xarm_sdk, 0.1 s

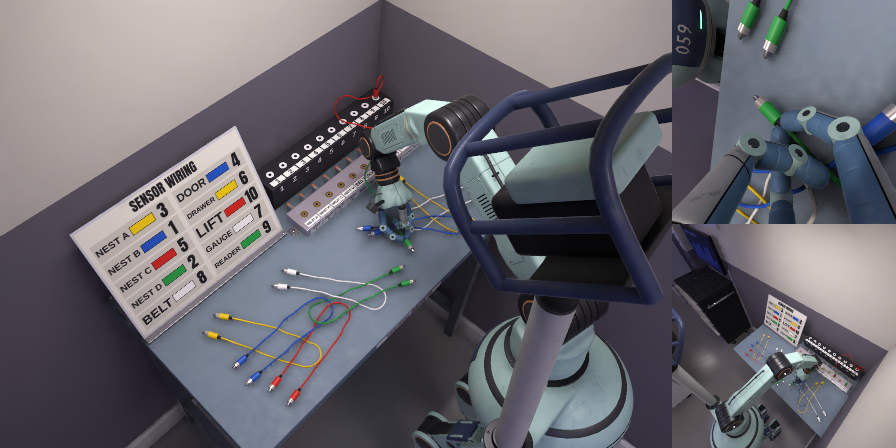R 386 -72 20, -61 22 -76, 72 -26 -65, 14, tips 0 28 103, 9 0 142, -8 0 142. Base. Camera -89 673 1240, 41 -43 -80, -72 -70 0
arm.set_servo_cartesian([386.4, -71.7, 20.1, -139.6, 0.1, 70.4])
arm.set_gripper_position(82)
arm.move_thumb(0.0, 28.3, 102.5)
arm.move_index(8.5, 0.3, 142.0)
arm.move_middle(-7.8, 0.2, 142.2)
base.move(0.0, 0.0, 0.0)

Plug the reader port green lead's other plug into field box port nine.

arm.set_servo_cartesian([394.8, -77.0, 57.5, -143.6, 0.9, 69.4])
arm.set_gripper_position(0)
arm.move_thumb(0.0, 28.2, 102.2)
arm.move_index(-3.3, -1.2, 135.4)
arm.move_middle(4.1, -2.3, 135.5)
